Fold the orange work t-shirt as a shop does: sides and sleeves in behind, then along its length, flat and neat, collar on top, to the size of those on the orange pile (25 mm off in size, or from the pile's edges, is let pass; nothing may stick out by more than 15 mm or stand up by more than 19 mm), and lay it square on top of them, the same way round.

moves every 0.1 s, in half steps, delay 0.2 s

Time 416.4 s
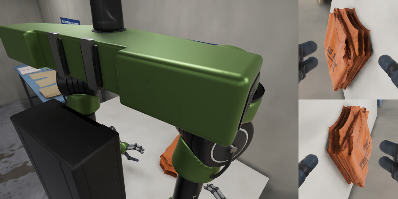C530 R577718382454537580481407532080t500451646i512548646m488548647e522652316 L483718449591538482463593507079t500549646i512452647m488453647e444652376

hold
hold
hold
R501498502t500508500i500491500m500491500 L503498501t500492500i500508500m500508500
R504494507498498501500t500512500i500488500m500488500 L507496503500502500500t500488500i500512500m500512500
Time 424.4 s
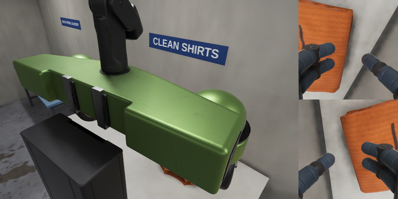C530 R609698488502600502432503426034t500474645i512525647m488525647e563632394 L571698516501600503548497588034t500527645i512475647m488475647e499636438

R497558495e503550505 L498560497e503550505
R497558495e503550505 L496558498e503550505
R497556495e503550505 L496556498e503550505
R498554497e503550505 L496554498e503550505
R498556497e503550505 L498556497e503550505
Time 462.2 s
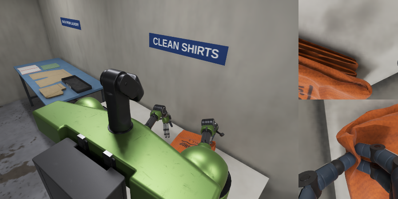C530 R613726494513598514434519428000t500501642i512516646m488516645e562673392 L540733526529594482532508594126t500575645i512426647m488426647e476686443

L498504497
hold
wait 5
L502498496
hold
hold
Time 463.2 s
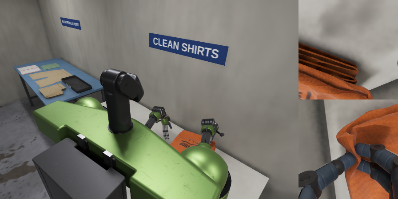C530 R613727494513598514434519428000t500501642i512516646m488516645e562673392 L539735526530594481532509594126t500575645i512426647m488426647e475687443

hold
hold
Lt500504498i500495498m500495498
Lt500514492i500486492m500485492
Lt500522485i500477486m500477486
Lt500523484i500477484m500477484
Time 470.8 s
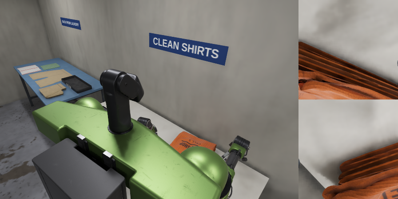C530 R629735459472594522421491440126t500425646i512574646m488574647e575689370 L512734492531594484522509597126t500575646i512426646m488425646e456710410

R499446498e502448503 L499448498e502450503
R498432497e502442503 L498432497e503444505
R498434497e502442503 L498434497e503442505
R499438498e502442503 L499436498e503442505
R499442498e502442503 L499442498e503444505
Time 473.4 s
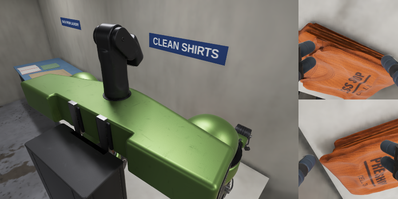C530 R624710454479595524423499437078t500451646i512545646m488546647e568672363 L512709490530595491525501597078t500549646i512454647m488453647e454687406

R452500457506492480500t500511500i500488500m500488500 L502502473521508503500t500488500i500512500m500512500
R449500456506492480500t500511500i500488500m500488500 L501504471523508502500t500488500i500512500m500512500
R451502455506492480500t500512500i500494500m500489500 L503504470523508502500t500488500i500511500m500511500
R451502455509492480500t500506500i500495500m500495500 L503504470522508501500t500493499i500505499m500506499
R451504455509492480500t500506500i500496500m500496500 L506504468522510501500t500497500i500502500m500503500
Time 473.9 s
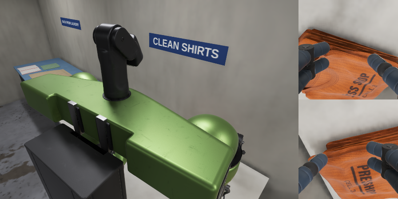C530 R615710446492596527427513433045t500467646i512529647m488529647e557681352 L513710485528596503531488594042t500531646i512471647m488471647e451689396

R449504456509492480500t500504498m500497499 L504504469522510501500t500493498i500505499m500505499
R449504456507492481500t500511497i500492498m500492498 L506504468522508501500t500485495i500512497m500512497
R449504456507492481500t500501500i500499500m500499500 L506504468522508501500t500497500i500502500m500503500
R447504457509492480500t500499501 L507504465522508501500t500505502i500497501m500497501
R443506458509492480500 L507506465521508499500
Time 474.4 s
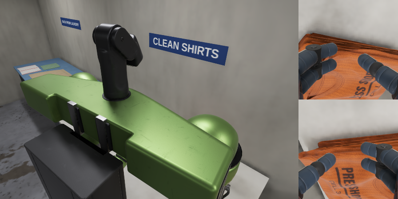C530 R605711438504595532433526431028t500477644i512522646m488522646e545687338 L514711479528595516536474589020t500518643i512481645m488481645e445690387

R440506460509492480500 L507506462522508498500
R436506462510492482500 L509506461522508498500
R434506463510492482500 L511506460521510499500
R434508466511492484500 L511508460520510497500
R434510470511492484500 L512510462520508497500
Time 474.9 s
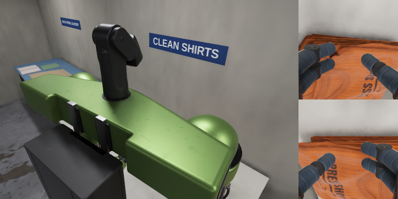C530 R594713430515591539441539429033t500474645i512524647m488525647e535690323 L516712472529591529541461582033t500526645i512475646m488475646e438690378

R435512475511494484500 L513512461520508497500
R437514478511494484500 L516512462520508497500
R440514483511494484500 L517514463520508497500
R446516489509494485500 L521516466518508496500
R453518496509494485500 L521520470518508496500
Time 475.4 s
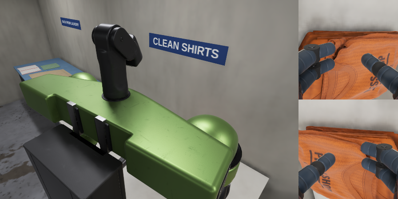C530 R581715425523586546450551430033t500474645i512524647m488525647e529689308 L519715465533586539545450574033t500526645i512475646m488475646e430688372

R456524501510494486500 L522524472517506494500
R461528506510496486500 L521528477516506495500
R467532507508496490500 L521528480514504496500
R472530508508498490500 L518528484511504498500
R479526508506498494500 L516526488508504497500
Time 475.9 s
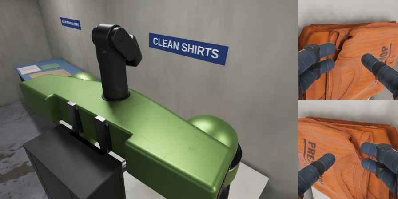C530 R573720426530580552458560432033t500474645i512525647m488525647e529688301 L523720460537580547546440565033t500526645i512475646m488475646e425687371

R481520507506498494500 L513522490508504497500
R487514506 L509516492
R490510504
L502504496
hold
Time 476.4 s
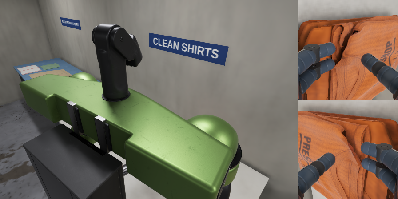C530 R569724428532577555461564434033t500474645i512525647m488525647e530688300 L526724459539577551547436561033t500526645i512475646m488475646e425687371

R499500498
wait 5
L497500499
hold
hold
hold
L500498500
R500498500 L501498502503500501500
R504498502502498499500 L503496508504502502500
R506500506502496499500 L502496511
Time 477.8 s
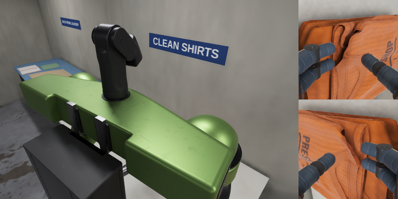C530 R569724428532577555461564434033t500474645i512525647m488525647e530688300 L526724459539577551547436561033t500526645i512475646m488475646e425687371

R507500507500494500500 L503496517503504505500
R508500509500492500500 L504496518503504505500
R512500511500492500500 L508496521506504506500
R512502511500492500500 L508496521506504506500
R512504511500492500500 L507498519507504507500
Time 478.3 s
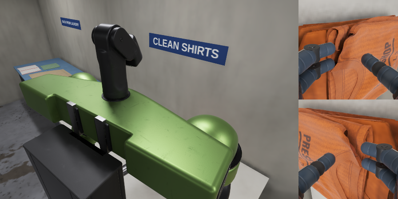C530 R571725430530577556464564432033t500474645i512525647m488525647e529688302 L527724462538577552550436558033t500526645i512475646m488475646e427688372

R512504511500492500500 L506500517506504506500
R511510510500492500500 L507504515506504506500
R510514508500492500500 L507510512506504506500
R510518508 L508518509506504506500
R510518508502494499500 L507522507
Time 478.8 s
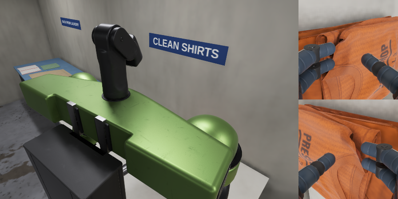C530 R573726432527577558467564430033t500474645i512525647m488525647e529689305 L529724466536576554555436554033t500526645i512475646m488475646e430689374

R509514511 L508516509504502502500
R509508511 L509510511
R510504515 L509504511
R511500517 L509504511
R510500520 L509502511
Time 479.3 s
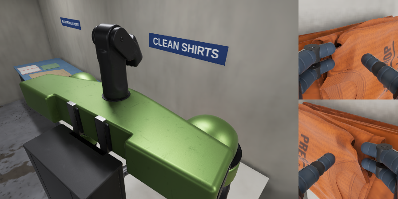C530 R575729435526577559469564430033t500474645i512525647m488525647e529689307 L531728468535576555557436552033t500526645i512475646m488475646e433689376

R509500518 L512500511
R506500517 L511498510
R507498515 L507500507
R505498511 L505500504
hold
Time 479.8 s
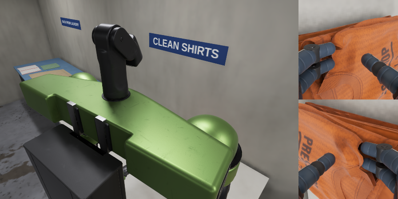C530 R577729439526577559469564430033t500474645i512525647m488525647e530690312 L533728471535576555557436552033t500526645i512475646m488475646e435689378

L503498501
R500498500
hold
hold
hold
hold
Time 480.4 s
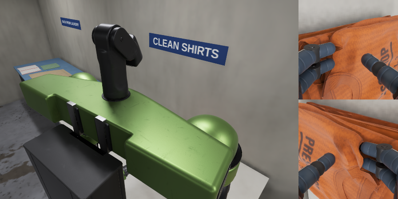C530 R578729440526577559469564430033t500474645i512525647m488525647e531690313 L533728471535576555557436552033t500526645i512475646m488475646e436689378

R500500500494502501500 L498500501496498505500
R499500503490504504500 L501500502489496509500
R499500503484508505500 L502502503483492515500
R500500504481508507500 L505504504478492518500
R502502503478510509500 L505506504473490521500
R502502503476510510500 L504506502471490521500
R502502503474512511500 L504508502469490522500
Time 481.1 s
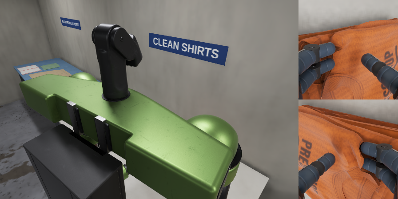C530 R578730440525582551465557426033t500474645i512525647m488525647e532690317 L534729472526583549559446560033t500526645i512475646m488475646e441690382

R501502502473512510500 L502508503469490522500
R501502502476510510500 L502506503469490522500
R501502502478510509500 L502506503469490519500
R501502502479508508500 L502506503475490516500
R501500502482508509500 L501504502478490514500
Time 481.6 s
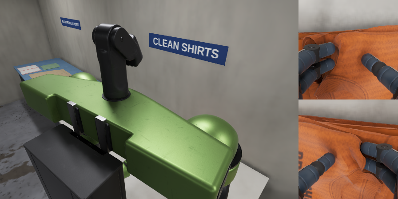C530 R579731440522591534455541420033t500474645i512525647m488525647e535690325 L534731473510594532561469573033t500526645i512475646m488475646e451690390

hold
hold
L499500498
hold
hold
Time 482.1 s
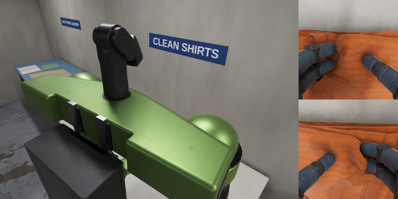C530 R579731441519595525450531419033t500474645i512525647m488525647e536689330 L534732473502598521559482579033t500526645i512475646m488475646e456689394

hold
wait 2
R500500500
R501500502
Lm500499501
hold
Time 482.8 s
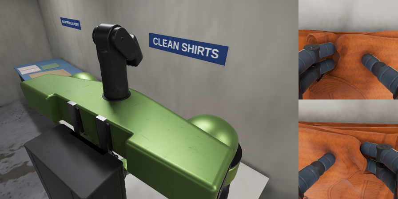C530 R579731441519595524450531419033t500474645i512525647m488525647e536689330 L534732473502598520559483579033t500526645i512475646m488475646e456689394

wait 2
R498498497t500505500i500495500m500495500 L498498497t500495500i500504500m500506500
R496500493 L497500495
R495500492t500505500i500495500m500495500 L496500493t500495500i500504500m500506499
R495502492t500505500i500495500m500495500 L493500493t500495500i500504500m500506499
R495502492t500505500i500495500m500495500 L493500493t500495500i500504500m500506500
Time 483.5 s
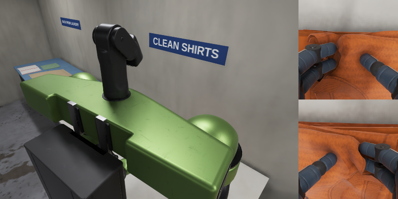C530 R579732441519595524450531419026t500478645i512521647m488521647e536689329 L534732472501598520559483579026t500522645i512478646m488479647e455689393

R495502492t500505500i500495500m500495500 L493500493t500495500i500504500
R495502492t500505500i500495500m500495500 L496498493t500495500i500504500m500505500
R495500492t500505500i500495500m500495500 L495498492t500495500i500504500m500506500
R495500492t500505500i500495500m500495500 L495500492t500495500i500504500m500506500
R495500492t500506500i500495500m500495500 L493500493t500495500i500504500m500506500
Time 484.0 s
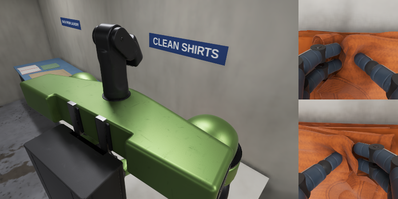C530 R578732439519595525450531419012t500485646i512514647m488514647e535690328 L533732471502598520559483579013t500515646i512483646m488486647e454689392

R495502492t500506500i500494500m500495500 L493500493t500495500i500504501m500506500
R495502492t500506500i500494500m500494500 L493500493t500494499i500504500m500506499
Rt500507499i500493499m500494499 Lt500494500i500505500m500507499
Rt500503499i500492499m500493499 Lt500494499i500506499m500507499
Ri500492499m500492499 Lt500498499
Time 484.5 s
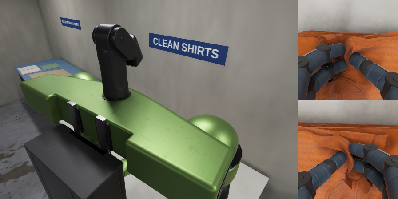C530 R577732438519595525450531419003t500489647i512509648m488509648e535690326 L532732470502598520559483579001t500509646i512489647m488493647e453689391

Ri500492499 Li500506500m500503499
Rt500512495i500492496m500493496 Li500506500
Rt500523489i500485492m500486492 Li500506500
Rt500532482i500478487m500479488 Li500503498m500504498
Rt500533480i500476486m500477487 Lt500487494i500510495m500512495
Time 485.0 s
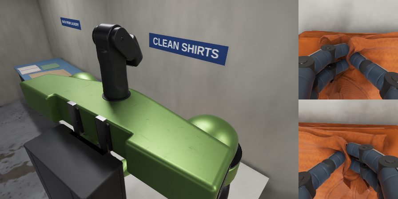C530 R577733438519595525450531419001t500488647i512505648m488505648e535690326 L532733470502598520559483579000t500510646i512494648m488494648e453689391

Lt500477488i500517491m500519491
Ri500477487 Lt500471483i500522488m500524487
Lt500472483
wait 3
R499496498 L499496498499500498500
R499492498502500499500 L499494498501500497500
R498486497505500497500 L498486497503500493500
R499482494507500496500t500532481 L499482494508500490500
R496478490508500495500 L496476490511500488500
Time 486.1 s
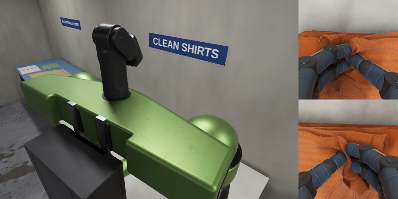C530 R577732438519595525450531419000t500489647i512505648m488505647e535690326 L532732470502598520559482579000t500508646i512496647m488495647e452689391

R496474490511500495500m500478488 L494474490514502484500
R494472490513498494500 L493474488515502483500
R493474488515498493500 L493474488514502482500
R493478485515498493500 L492476486516502480500
R493480485516500492500 L490478485516502480500
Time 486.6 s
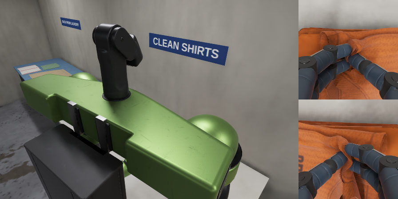C530 R577727436522592532452539421000t500490647i512504647m488505647e533690321 L531727468512595528557470577000t500508646i512496647m488496647e446690386

R491482482516500492500 L487480482518502479500
R488482481516500492500 L487482480518504479500
R487484480516498492500 L485484479518504479500
R487486480515498493500 L486488481517504482500
R489490483511500495500 L488490484513502487500
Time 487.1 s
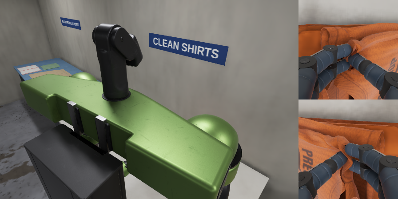C530 R575724434527587542454549426000t500490647i512504647m488504646e531690313 L530723466525589538553454571000t500508646i512496647m488496647e436690379

R493494488508500497500 L492494486510502489500
R496496493
hold
hold
hold
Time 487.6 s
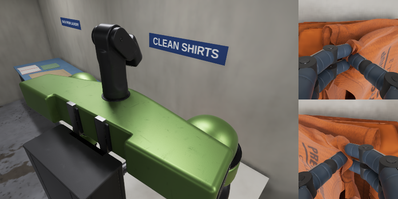C530 R574722431529583547456555429000t500490647i512504647m488504646e531689308 L528722463533583544550444567000t500508646i512496647m488496647e431689375

hold
hold
hold
R498498497
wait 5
R498498497 L498500497498500501500
R496500493498500501500 L496500493
R493502488495502503500 L492502486495498503500
R489504483492502505500 L488504481493498507500
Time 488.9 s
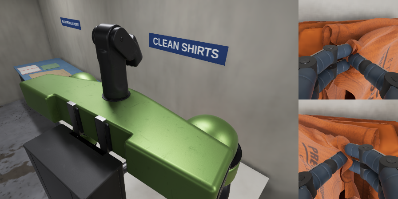C530 R573722431529583547456555429000t500490647i512504647m488504646e530689308 L528722463533583544550445567000t500508646i512496647m488496647e431689375

R486506481490504506500 L486506478489498509500
R486510481488504507500 L486510478487498510500
R488512484486504508500 L487512482486498508500
R493514488485504510500 L492514486486498508500
R496514493485504510500 L495514492486498508500
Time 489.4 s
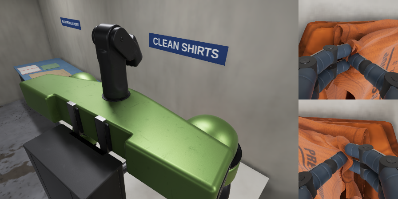C530 R571723428526587541453549427000t500490647i512504647m488504646e531689308 L526723460528587539552451571000t500508646i512496647m488496647e431689375

R498518497485502510500 L498518497487498510500
R502522499486502508500 L500520500487498510500
R503524501486502508500 L501524502487498510500
R504524502488502507500 L502524503486498508500
R502522503490502506500 L502522503488498507500
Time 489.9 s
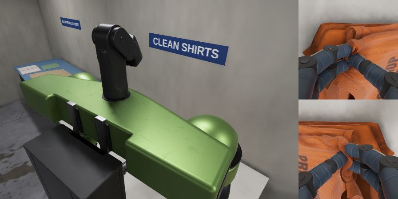C530 R571727427521592532448538423000t500490647i512504647m488504646e531690312 L525727459522592532553461575000t500508646i512496647m488496647e434689377

R502518503492502505500 L502518503492498505500
R501512502 L502514503
R500508500497500502500
L500504500498500501500
R500500500 L499500498
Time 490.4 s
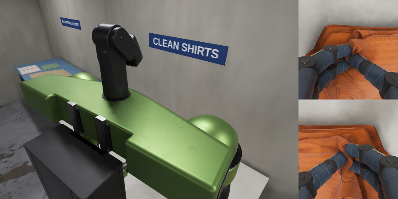C530 R571732427518595526446531422000t500490646i512504647m488504646e532690315 L525731459518595526554469578000t500508646i512496647m488496647e437690379

hold
hold
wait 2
R498500497497502502500t500530482i500478488m500479489 L498500497497498502500i500520489m500523488
R497500495493504504500t500519489i500490493m500490494 L497500495493496504500t500484490i500509494m500511493
R494500494490504506500t500495497i500512499m500512499 L497500492490496506500t500507498i500488499m500489499
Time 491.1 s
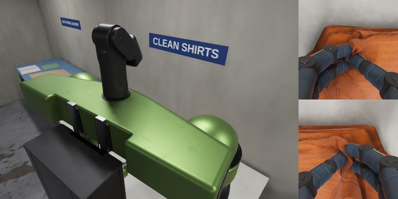C530 R571732428517595525446531422000t500490646i512504647m488504646e532690316 L525732459517595525554470578000t500508646i512496647m488496647e438690380

R493500493488504507500t500478499i500522500m500520500 L497498492490496506500t500524500i500476500m500478499
R495500492489504509500t500473500i500524500m500528500 L496498490488494507500t500527501i500475501m500476500
R495498492489504509500t500478501i500522501m500522501 L495498492489494509500i500479501m500478501
R493498493489506509500t500491500i500512500m500512500 L495498492488494507500t500508500i500489500m500488500
R493498493488506507500t500499500i500505500m500504500 L495498492488494507500i500495500m500494500
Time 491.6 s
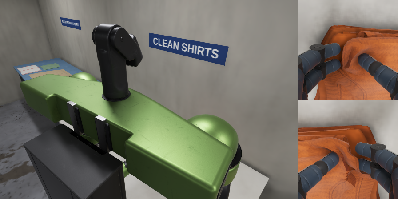C530 R570732426513597518443523421039t500470645i512525646m488526646e533690319 L525732458513597519553477582038t500530645i512474647m488476646e440690382

R493498493488506507500 L497498492488494507500i500499500
R494498494489504509500 L497498492488494507500
R494498494489504509500 L496498490488496507500
R494498494489504509500 L496498490488496507500
R493498493489504509500 L496496490488494507500
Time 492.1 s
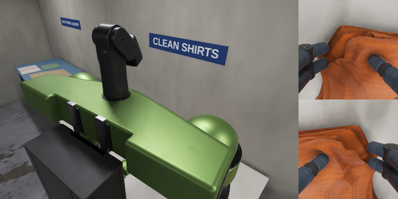C530 R569732425508599510439513422050t500466645i512533647m488533646e534690323 L524732457507599511550487586050t500534645i512467647m488467646e443690384

R493496493489506509500 L497496492488494507500
R494496494489506509500 L497496492488494507500
R494496494489506509500 L497496492487494506500
R493496493489504509500 L497496492487494506500
R493496493491504508500 L496498490489496505500
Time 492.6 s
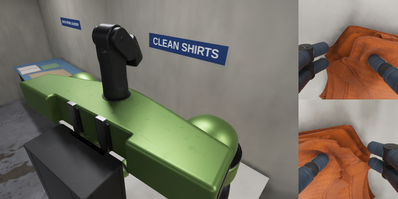C530 R568732424502600503435503424050t500466645i512533647m488533646e535690327 L523732455501600503547497588050t500534645i512467647m488467646e447690386

L496498493493496504500
R498498497497502502500 L498498497497498502500
hold
L499498498
hold
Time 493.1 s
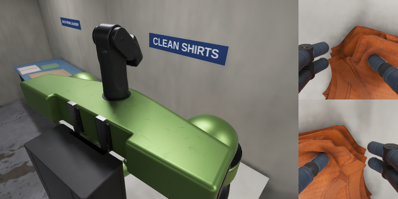C530 R567731423498600498434497425050t500466645i512533647m488533646e535690329 L523731454498600497545503589050t500535645i512467647m488467646e448690388

hold
R492500495497502502500 L497500492498498501500
R487502491495504503500 L495502489495496503500
R483504487494504506500 L494504483493496504500
R479504485494506506500 L493504478492494503500
R477504482 L491504475494496501500
R476504480 L490502473
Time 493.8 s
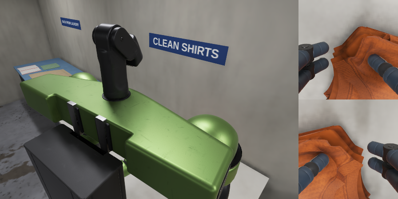C530 R565732422495600495432493427050t500466645i512533647m488533646e535690329 L522732452497600494543506590050t500535645i512467647m488467646e448690388

R476502477 L490502473
R476500477 L490502473
R478500480 L490502476t500499500
R482500483 L492500479
R488500489
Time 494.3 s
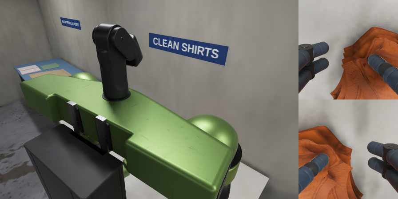C530 R560733418494600494431492428050t500466645i512533647m488533646e534690325 L520733447497600492542509591050t500535645i512467647m488467646e445690385

hold
R495500496
hold
hold
Rt500501501
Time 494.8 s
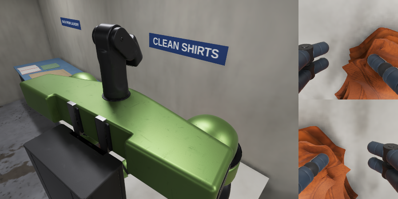C530 R558733416494600494431491428051t500465646i512533647m488533646e534690323 L520733445497600492542509590050t500534645i512467647m488467646e444690385

hold
R499496498t500492500i500509500m500508500 L499496498t500509500i500491500m500491500
R498494497t500481499i500517500m500517500 L498494497t500520500i500483500m500483500
R497488495501502502500t500470498i500524500m500524500 L495486496500498500500t500528499i500476500m500476500
R496480493503504501500t500471499i500527500m500527500 L494480494501498497500t500524500i500476500m500474500
R496470490504506502500t500477500i500526500m500525500 L491470494500496496500t500521501i500475500m500475500
R497464488506508501500 L490464492500494496500t500511501
R501462487507510503500i500508499m500508499 L488462496500492493500t500509499i500490499m500491499
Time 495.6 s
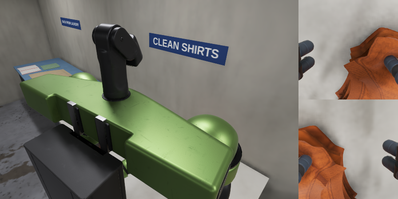C530 R558731416493600495430492429111t500434645i512561647m488561647e534690323 L519730445497600492541508591106t500563646i512440647m488439647e444690384

R509466485507512503500 L486466504500492493500t500504499
R524470485509514504500 L479470515501490490500m500499500
R540474482510514505500 L473474529500488488500
R554478478511516507500 L464478541499488487500
R567480475511516507500 L456480554499488487500
